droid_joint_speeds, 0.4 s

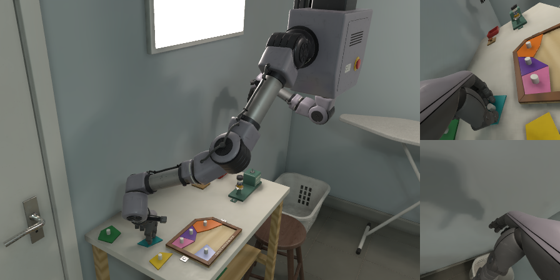R joints 3 12 110 -12 -81 41, 480 -387 1079, 6 1 -100, 78 -62 4, 96, tips 15 -12 123, 26 105 124, 5 106 125, -16 106 122, -40 102 103. L joints -3 45 60 91 -65 -96, 316 534 869, 0 -1 -100, -56 83 -1, 17, tips 15 -31 124, 22 -62 125, 5 -64 125, -11 -40 65, -27 -38 59. Torso joints 666. Base. Camera -421 1202 1671, 55 -73 -41, -80 -61 2

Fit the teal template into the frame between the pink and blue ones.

[0.00, 0.00, 0.00, 0.00, 0.00, 0.00, 0.00, 0.000, 0.000, 0.000, 0.000, 0.000, 0.000, 0.000, 0.000, 0.000, 0.000, 0.000, 0.000, 0.000, 0.000, 0.000, 0.00, 0.00, 0.00, 0.00, 0.00, 0.00, 0.94, 0.001, -0.020, -0.005, -0.001, 0.014, -0.003, 0.000, 0.012, -0.003, 0.001, 0.000, -0.005, 0.000, 0.000, -0.008, 0.000, 0.000, 0.000, 0.000]
